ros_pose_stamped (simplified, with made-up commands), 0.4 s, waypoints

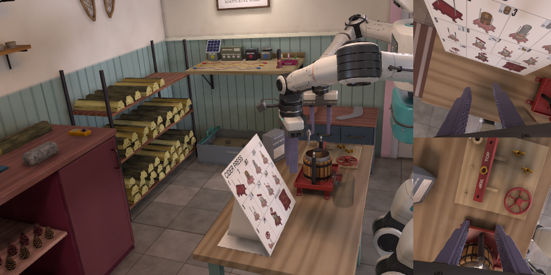R 379 -234 818, 0 0 -100, -100 -1 0, 50. L 430 240 886, 0 0 -100, 34 -94 0, 41. Base. Camera 266 1380 1445, 33 -87 -36, -94 -32 -9
right_pose: {position: {x: 0.3793, y: -0.2340, z: 0.8180}, orientation: {x: 0.710, y: -0.704, z: -0.002, w: 0.001}}
right_gripper: {position: 0.0495}
left_pose: {position: {x: 0.4302, y: 0.2404, z: 0.8863}, orientation: {x: 0.985, y: 0.173, z: 0.000, w: 0.001}}
left_gripper: {position: 0.0411}
base: {forward: 0.0000, left: 0.0000, turn_left: 0.000}

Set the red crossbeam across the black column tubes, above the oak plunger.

right_pose: {position: {x: 0.3932, y: -0.3705, z: 0.7253}, orientation: {x: 0.676, y: -0.737, z: -0.004, w: 0.008}}
left_pose: {position: {x: 0.4303, y: 0.2406, z: 0.8861}, orientation: {x: 0.985, y: 0.173, z: 0.000, w: 0.001}}
base: {forward: -0.0001, left: 0.0001, turn_left: 0.000}
